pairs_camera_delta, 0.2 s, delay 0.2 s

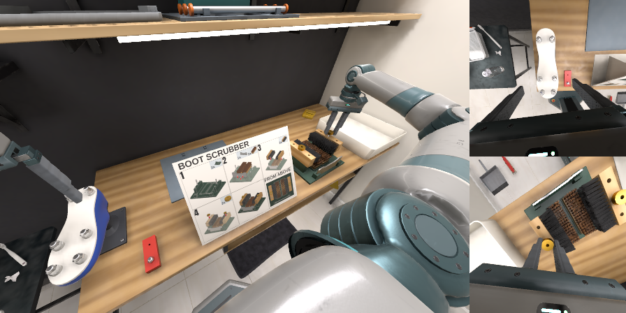R 475 -123 774, 0 72 69, -98 -13 13, 29. L -402 112 310, 0 72 69, 82 -39 41, 128. Base. Camera 585, 0 -72 -69

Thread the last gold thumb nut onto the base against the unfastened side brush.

R: position x=+0 y=-3 z=-3 grip=-29 | L: position x=+0 y=+0 z=-1 rotation rx=+0.1 ry=+0.0 rz=+0.0 | base forward=+0 left=+0 turn_left=+0.0
